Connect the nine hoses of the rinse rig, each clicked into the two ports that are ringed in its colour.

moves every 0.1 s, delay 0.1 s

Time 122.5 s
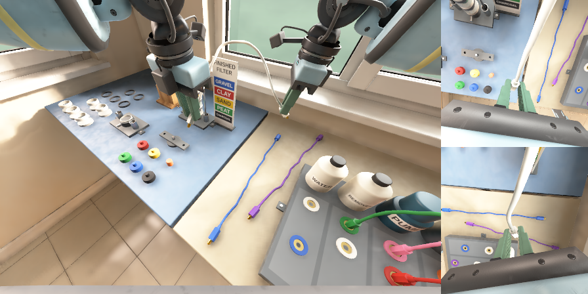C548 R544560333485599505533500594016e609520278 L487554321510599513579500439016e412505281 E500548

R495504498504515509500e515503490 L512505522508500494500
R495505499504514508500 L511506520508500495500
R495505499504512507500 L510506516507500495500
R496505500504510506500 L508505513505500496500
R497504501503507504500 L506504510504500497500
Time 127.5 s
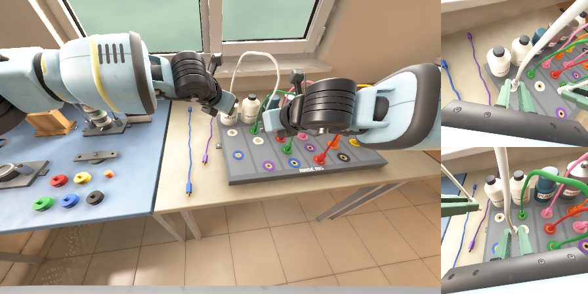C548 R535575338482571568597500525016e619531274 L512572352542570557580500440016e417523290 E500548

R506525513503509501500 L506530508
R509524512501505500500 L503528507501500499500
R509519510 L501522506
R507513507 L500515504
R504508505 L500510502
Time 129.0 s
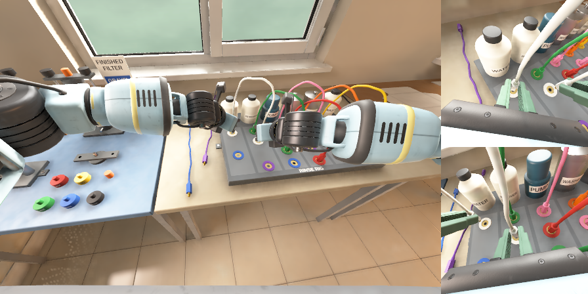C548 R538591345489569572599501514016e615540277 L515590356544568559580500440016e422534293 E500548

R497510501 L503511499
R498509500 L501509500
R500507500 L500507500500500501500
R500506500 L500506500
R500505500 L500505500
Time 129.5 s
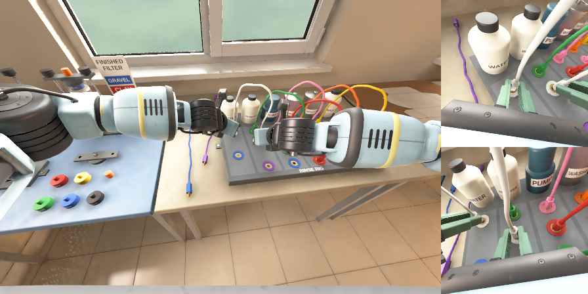C548 R537595346489569571599502514016e614543278 L517595356544568559580500440016e423538293 E500548

R500505500 L499505500
L499505500
hold
hold
R500508500 L499508500
R501511499 L499511500
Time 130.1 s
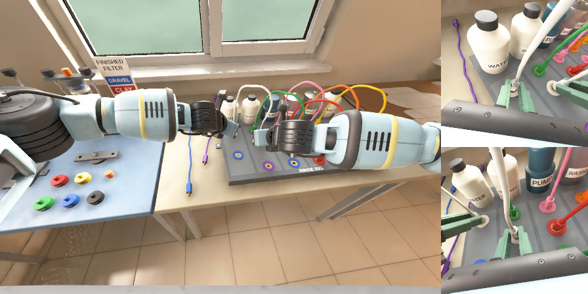C548 R537596346488568572599502514016e614544278 L516595356544567559580500440016e423539293 E500548

R501515499498500500500 L499514500
R501518499 L499516499
R500518499 L499519499
R500522499e497505502 L499522499
R500525499e497505502 L499525499
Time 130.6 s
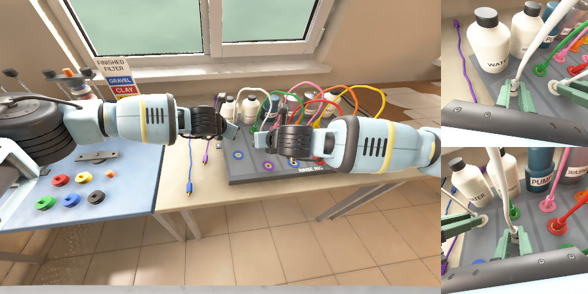C548 R537597347488566574599502514016e615546278 L516597357545565561580501440016e423541294 E500548

R500527498 L499527499
R500524498
L499525499
R500524498
hold
R500523498 L499524499
R500517499 L499517499e505498501
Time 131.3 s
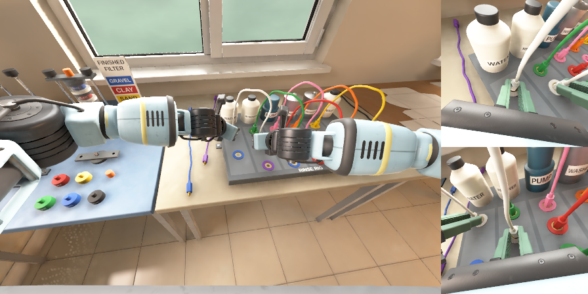C548 R537598347489565575599502514016e615546279 L516597357545564562580501440016e423542294 E500548

R500510500 L500510500e505493501
R499504500 L500504501
R499500500 L500500501
R499499500 L500499501
hold
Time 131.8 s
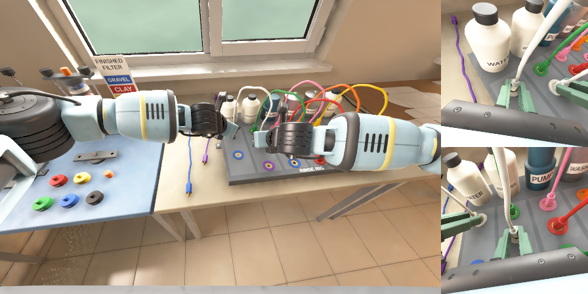C548 R537597346489569571599502514016e614544278 L516597356544568559580500440016e423539293 E500548

hold
R499499500500500501514 L500499500500500500514
hold
hold
hold
R501498498 L499500499
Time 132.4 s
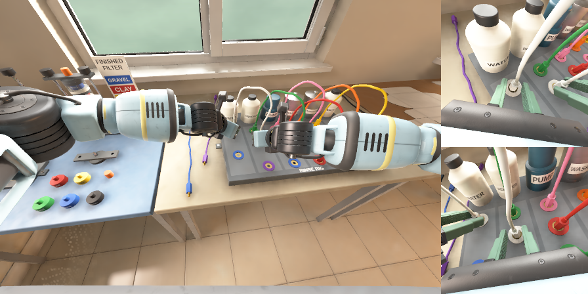C548 R537597346488569572599502514030e614544278 L516596356544568559580500440030e424539293 E500548

R502492494 L497498496
R502483490 L494496492
R502474485e506484495 L491495487
R502465481e508477493 L488494484
R503459476 L486492481
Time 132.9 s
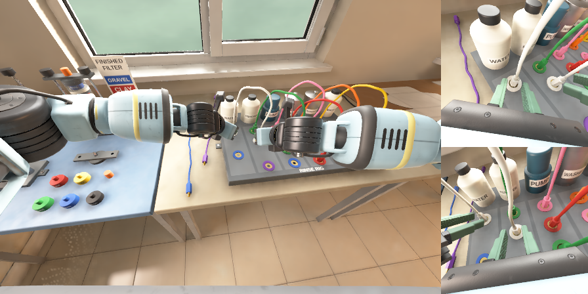C548 R538590342488569571599503514030e617540276 L514595353544568559580500440030e420537292 E500548

R503454475 L485490480
R503453476 L486490480
R503451478499499499500e506473489 L487490482e483490493
R503451480498498499500e506471488 L488490483498500501500
R502450483496495499500e507475487 L490490486496500502500
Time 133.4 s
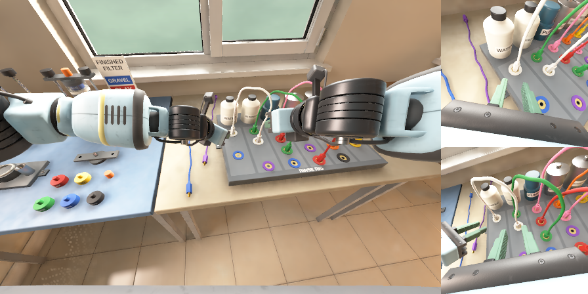C548 R539566329488569571599502515030e621528270 L506590343544568559580500440030e409534289 E500548

R502451487494490499500e506478486 L493489489495499504500
R501457492492486498500e504483489 L495491493493499505500
R501465496491485497500e500486494 L498492497492499506500
R500473499490484496526 L499495500491499506526
R499477500491483496500 L500495501492499506500
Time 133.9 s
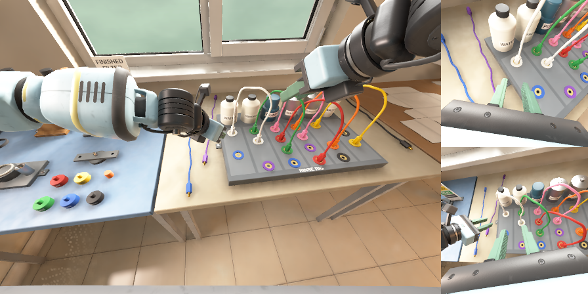C548 R540541323478577559594502533030e624517265 L502584338538577552581500441030e409525287 E500548

R500481500491484495500 L500496500492499506500
R500483500491484495500 L500496500491498506500
R500486500492484494500 L500497499491499506500
R501489500493484494500 L499497499492499505500
R503492499493484493500 L498498499492499505500
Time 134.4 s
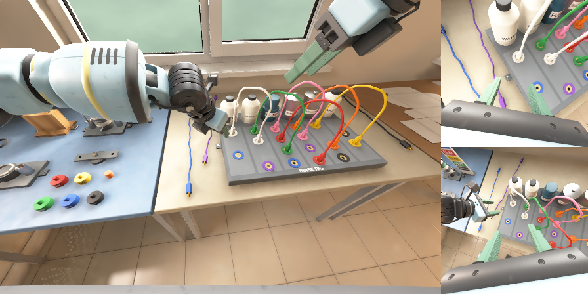C548 R540531323471588537580501560056e619513267 L502582338527588539582500443056e415521289 E500548

R506495498493484492500 L495498498492499506500
R508497498493484492500 L494499496491499506500
R511499498494484492500 L492500494491499506500
R513500499494484491500 L490501492492499505500
R514500501495484491500 L489500489492498505500
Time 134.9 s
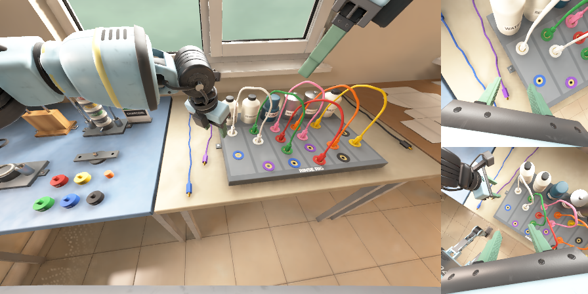C548 R544528322475595517558501581056e613511271 L500582336517595525583500444056e420520290 E500548

R515500502495484491500 L487500486491498506500
R517501504496484491500 L487500483491499506500
R518500507497485490500e490494504 L487500480492499505500
R517500510497484489500e488491503 L487500476492499505500
R516500513497484490500e486487503 L487500471491499506500
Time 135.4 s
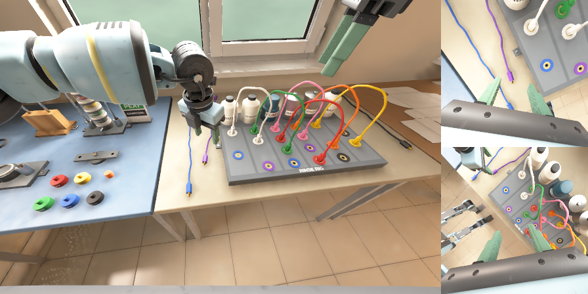C548 R552528323489599503532501595056e608509274 L493582328507599510584500446056e419519289 E500548

R515500517498484490500e484488504 L489500468491499506500
R513500520499484490500e482491506 L492500465491499505500
R510501523500484489500e479492507 L495501462491499505500
R507502525501484489500e477493508 L498501460491499505500
R504504527501484490500e475497510 L501501458491499505500
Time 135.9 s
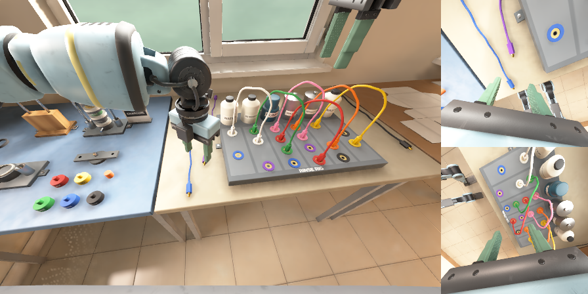C548 R560528333508600499502501600056e599504277 L487582310496600494585500448056e416517288 E500548

R500507528501484490500e474500510 L504501457491498505500
R497510529502484489500 L508502458491498505500e513496502
R495511527503485490500 L509502461491499505500e516497503
R493511523503486492500 L510502467492499505500
R493510518503488493500 L510503473493499504500
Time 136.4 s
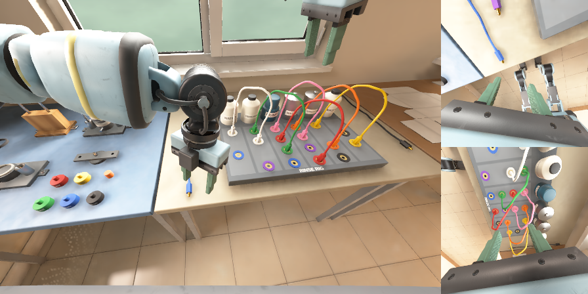C548 R560532348526596506473501596056e586504282 L490582287487597478587500450056e421515288 E500548

R494509514503491494500 L509502480495500503500
R495507510502494496500 L506501486496500502500
R496505506501496498500 L504501491497500501500
R497503504501497499500 L502501495
hold
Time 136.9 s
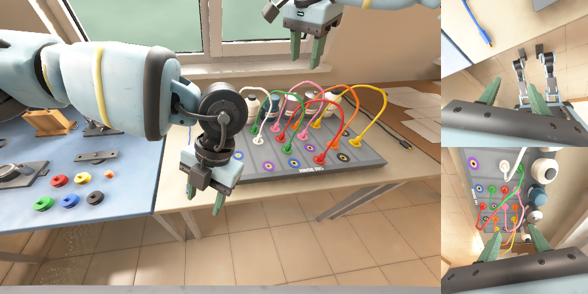C548 R557537355533593515458501591056e580506284 L494583277482593469587500450056e427516290 E500548

hold
hold
B502499503
B506495512
B512490526
B518485539
